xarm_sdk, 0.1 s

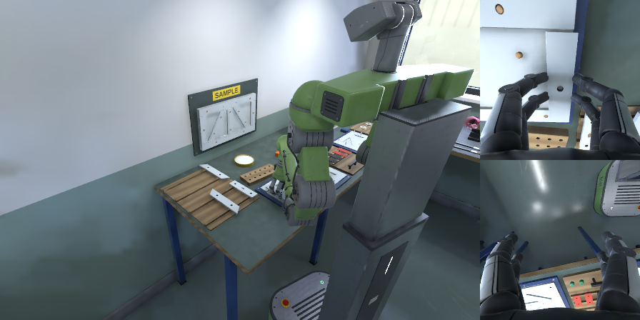R 149 -602 129, 0 0 -100, 0 100 0, 126, tips 18 -74 147, 18 74 147, -18 74 147, -18 -74 147. L 321 84 49, 1 0 -100, -25 97 0, 34, tips 18 25 146, 18 -25 146, -18 -25 146, -18 25 146. Base. Camera -451 717 809, 76 -41 -51, -47 -88 0
right.set_servo_cartesian([148.7, -601.5, 128.9, 179.9, -0.1, 180.0])
right.set_gripper_position(850)
right.move_thumb(18.4, -73.8, 146.7)
right.move_index(18.4, 73.7, 146.7)
right.move_middle(-18.4, 73.7, 146.7)
right.move_ring(-18.4, -73.7, 146.7)
left.set_servo_cartesian([321.0, 84.3, 49.3, -179.9, 0.6, -165.3])
left.set_gripper_position(229)
left.move_thumb(18.1, 25.3, 145.9)
left.move_index(18.4, -24.7, 146.2)
left.move_middle(-18.4, -24.6, 146.3)
left.move_ring(-18.4, 25.3, 146.3)
base.move(0.0, 0.0, 0.0)

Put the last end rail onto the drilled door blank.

right.set_servo_cartesian([149.2, -601.6, 128.8, 179.9, -0.1, 180.0])
right.move_index(18.4, 73.6, 146.7)
left.set_servo_cartesian([316.4, 80.4, 39.0, -179.9, 0.0, -165.2])
left.set_gripper_position(131)
left.move_thumb(18.1, 7.4, 139.5)
left.move_index(18.4, 0.7, 136.7)
left.move_middle(-18.4, 2.5, 135.7)
left.move_ring(-18.4, -2.1, 136.0)
base.move(0.0, 0.1, 0.0)
